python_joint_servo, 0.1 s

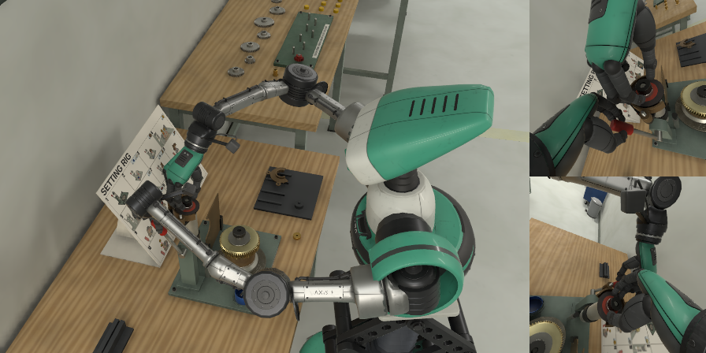R joints 108 50 -87 100 97 -63 4, 539 -106 308, 0 1 -100, 68 73 0, 31, tips 15 24 124, 24 70 125, 7 70 126, -10 40 66, -22 39 60. L joints 85 2 -47 51 73 -83 -31, 611 -56 267, -6 -1 -100, -33 94 1, 14, tips 16 -32 124, 25 -60 125, 6 -61 126, -10 -43 56, -22 -42 51. Torso joints 241. Base. Camera 350 922 1321, 0 -74 -67, -100 0 1
right.servo_j([1.889, 0.869, -1.517, 1.737, 1.691, -1.098, 0.068])
right.gripper.move(0.031)
right.move_thumb(0.015, 0.024, 0.124)
right.move_index(0.024, 0.070, 0.125)
right.move_middle(0.007, 0.070, 0.126)
right.move_ring(-0.010, 0.040, 0.066)
right.move_little(-0.022, 0.039, 0.060)
left.servo_j([1.480, 0.040, -0.816, 0.887, 1.279, -1.451, -0.537])
left.gripper.move(0.014)
left.move_thumb(0.016, -0.032, 0.124)
left.move_index(0.025, -0.060, 0.125)
left.move_middle(0.006, -0.061, 0.126)
left.move_ring(-0.010, -0.043, 0.056)
left.move_little(-0.022, -0.042, 0.051)
torso.move(0.241)
base.move(0.000, 0.000, 0.000)

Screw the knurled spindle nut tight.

right.servo_j([1.886, 0.868, -1.518, 1.733, 1.691, -1.096, 0.064])
right.move_index(0.024, 0.069, 0.125)
right.move_middle(0.007, 0.071, 0.125)
left.servo_j([1.479, 0.036, -0.816, 0.877, 1.278, -1.439, -0.545])
left.gripper.move(0.000)
left.move_thumb(0.017, -0.054, 0.116)
left.move_index(0.022, -0.048, 0.121)
left.move_middle(0.005, -0.050, 0.121)
left.move_little(-0.021, -0.041, 0.052)
